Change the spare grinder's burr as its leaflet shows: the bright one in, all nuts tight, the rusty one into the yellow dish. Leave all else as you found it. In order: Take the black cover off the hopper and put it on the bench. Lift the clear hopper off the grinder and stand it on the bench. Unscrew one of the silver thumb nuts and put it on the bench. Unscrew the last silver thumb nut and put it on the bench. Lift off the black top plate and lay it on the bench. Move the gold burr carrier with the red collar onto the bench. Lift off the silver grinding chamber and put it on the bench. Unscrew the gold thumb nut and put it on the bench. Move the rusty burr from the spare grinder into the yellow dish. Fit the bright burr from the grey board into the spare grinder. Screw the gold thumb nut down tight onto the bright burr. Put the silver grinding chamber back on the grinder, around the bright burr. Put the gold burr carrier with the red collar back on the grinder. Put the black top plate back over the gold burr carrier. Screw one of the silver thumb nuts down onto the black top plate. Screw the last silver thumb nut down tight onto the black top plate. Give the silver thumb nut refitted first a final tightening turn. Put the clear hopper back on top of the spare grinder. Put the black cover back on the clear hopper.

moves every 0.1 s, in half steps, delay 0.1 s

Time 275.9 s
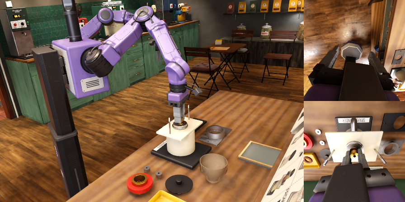C522 R520619482500600500550500586025e493522548 L512598646500600500552500415094e431520643

R500500500500378500500
R500498500500360500500e498494495
R499498502500356500500
R498500499500354500500e498494495
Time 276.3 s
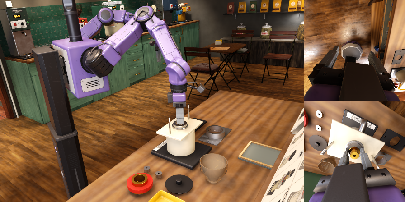C522 R521620481500600500499500600037e492521547 L512598646500600500552500415094e431520643

R500500500500354500500
R500500500500354500500e497492492
R500500500500354500500
R500500500500352500500e497490489
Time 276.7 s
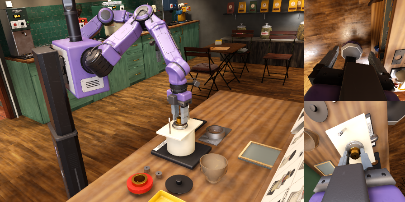C522 R521620481500600500427500569037e492520546 L512598646500600500552500415094e431520643

R499500502500352500500
R500500500500352500500e497488489
R500500500500354500500
R498500499500354500500e496486487
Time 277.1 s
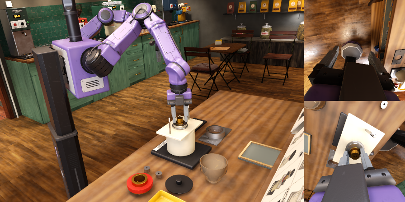C522 R521620481500600500400500494037e491517544 L512598646500600500552500415094e431520643

R498500499500354500500
R500498500500354500500e492484485
R499498502500354500500
R500500500500354500500e491482482
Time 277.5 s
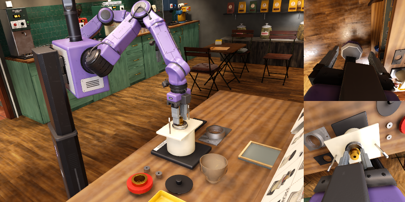C522 R520620481500600500436500423037e490515542 L512598646500600500552500415094e431520643

R500500500500354500500
R500500500500354500500e490480477
R500498500500352500500
R500500500500352500500e487478473
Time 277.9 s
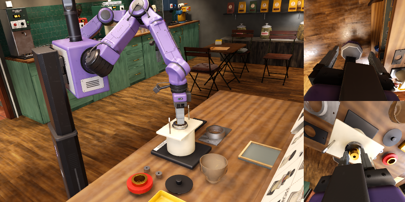C522 R520620481500600501512501401037e489512538 L512598646500600500552500415094e431520643

R500500500500352500500
R500500500498354499500e484476467
R499500502498354499500
R497500501500354500500e480474460
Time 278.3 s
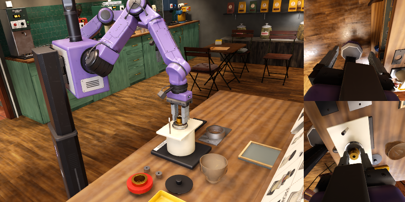C522 R521620481500600500581500441037e487508533 L512598646500600500552500415094e431520643

R500498500500354500500
R500498500500362500500e481478454
R500498500501398498500
R500500500
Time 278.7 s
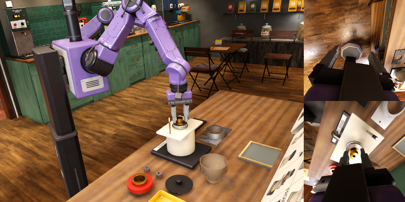C522 R520620481500600500599500517037e483504525 L512598646500600500552500415094e431520643

hold
R499500502500494500463
hold
hold
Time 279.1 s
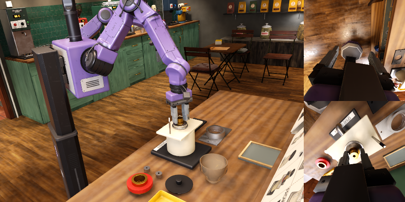C522 R520620481500600500591500541037e482502522 L512598646500600500552500415094e431520643

R500500500
hold
hold
hold
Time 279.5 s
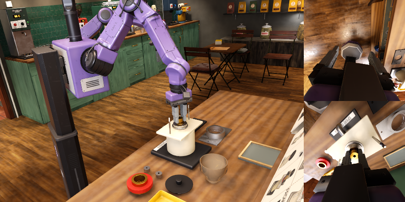C522 R520620481500600500591500541024e482502522 L512598646500600500552500415094e431520643

hold
hold
hold
R502500501500544500500e509510523
R502500501500588500500
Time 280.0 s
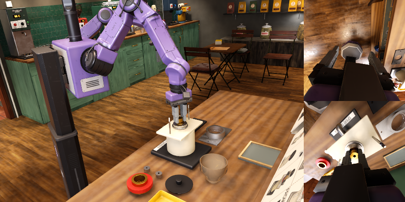C522 R520620481500600500592500540024e482502522 L512598646500600500552500415094e431520643

R502500501500622500500
R502500501500636500500e522526548
R502500501500640500500
R502500501500644500500
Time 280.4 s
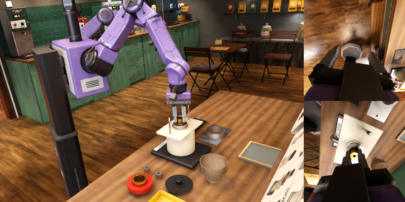C522 R520620481500600500597500478023e484505528 L512598646500600500552500415094e431520643

R502500501500644500500e519528542
R502500501500644500500
R502500501500642500500
R504500500500642500500e515526532
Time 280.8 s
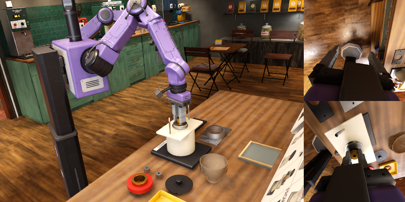C522 R520620481500600500552500415023e487509535 L512598646500600500552500415094e431520643

R504500500500644500500
R504500500500644500500e513526527
R504500500502644501500
R503500499502644501500e511522522
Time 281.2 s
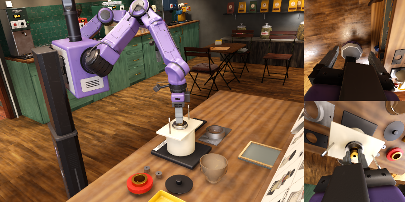C522 R520620482500600500476500403023e489513540 L511598646500600500552500415094e431520643

R503500499500644500500
R503500499500644500500
R503500499500642500500e508518515
R503500499500642500500
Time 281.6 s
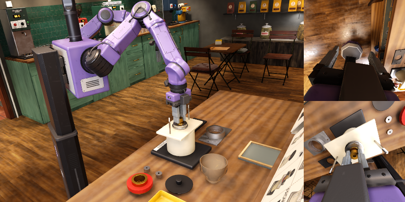C522 R520620482500600500414500449023e491516543 L512598646500600500552500415094e431520643

R503500499500642500500e506518514
R503500499500644500500
R503500499500644500500e506514510
R501500498500644500500
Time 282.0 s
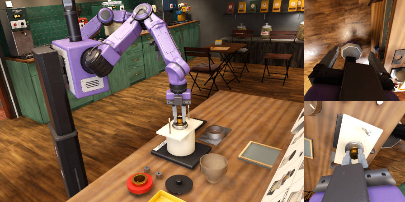C522 R520620482500600500403500525023e491519545 L512598646500600500552500415094e431520643

R501500498500644500500e506512510
R501500498500644500500
R501500498500642500500e504512509
R501500498500642500500
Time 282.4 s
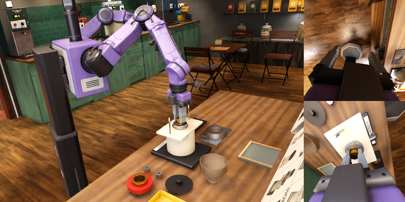C522 R520620482500600500450500587023e492520547 L512598646500600500552500415094e431520643

R501500498500642500500e503510506
R501500498500636500500
R500500500500600500500
R500500500500550500514e503506504
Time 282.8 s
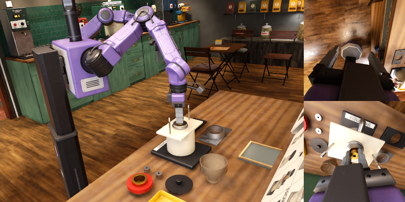C522 R520620481500600500524500597023e493521548 L512598646500600500552500415094e431520643

R500500500500478500500
R500500500500418500500e500500500
R500500500500378500500
R500500500500360500500e498494495
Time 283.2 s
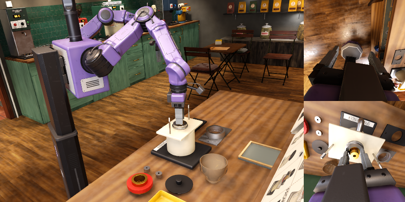C522 R520620481500600500513500599037e493522548 L512598646500600500552500415094e431520643

R500500500500354500500
R500500500500352500500e498492495
R500500500500354500500
R500498500500354500500e497492494
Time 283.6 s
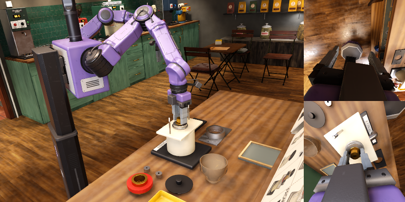C522 R520620481500600500438500578037e492520547 L512598646500600500552500415094e431520643

R500498500500354500500
R497498501500352500500e495490493
R499500502500354500500
R498500499500354500500e497488489
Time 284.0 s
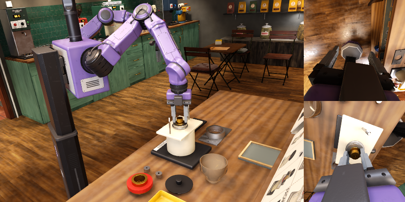C522 R520620481500600500400500508037e492519545 L512598646500600500552500415094e431520643

R500500500500354500500
R500500500500354500500e494486486
R500500500500352500500
R500500500500352500500e492486485
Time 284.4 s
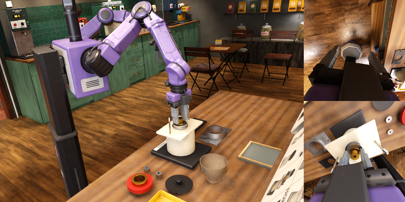C522 R520620481500600500425500434037e491516543 L512598646500600500552500415094e431520643

R500500500500352500500
R500500500500354500500e493484483
R500500500500354500500
R498498499500354500500e490480477
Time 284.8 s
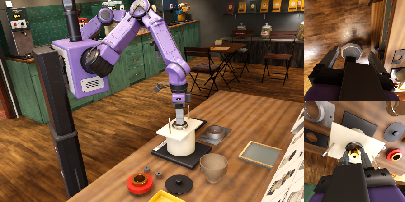C522 R520620481500600500498500400037e490513540 L512598646500600500552500415094e431520643

R499498502500354500500
R499500502500354500500e488476471
R499500502500354500500
R500500500500354500500e485476465
